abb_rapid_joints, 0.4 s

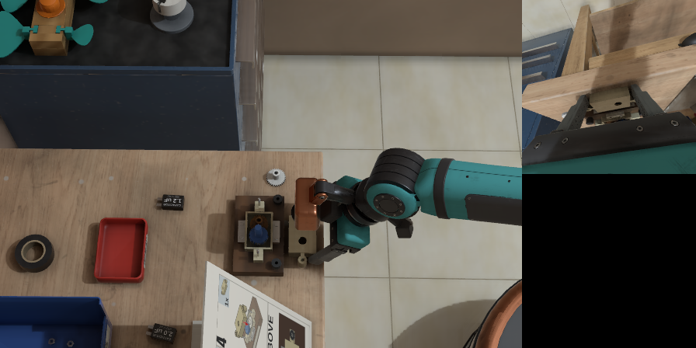R joints 20 -9 119 13 42 -24, 630 -174 17, 50 -3 -86, 6 100 0, 77. Camera 719 407 1363, 0 -46 -89, -100 3 -2
MoveAbsJ [20.2,-8.8,118.5,12.8,41.8,-24.2], vmax, fine, tool0;
g_MoveTo 77.2;

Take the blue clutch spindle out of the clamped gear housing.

MoveAbsJ [19.9,-9.8,114.7,11.6,46.4,-22.5], vmax, fine, tool0;
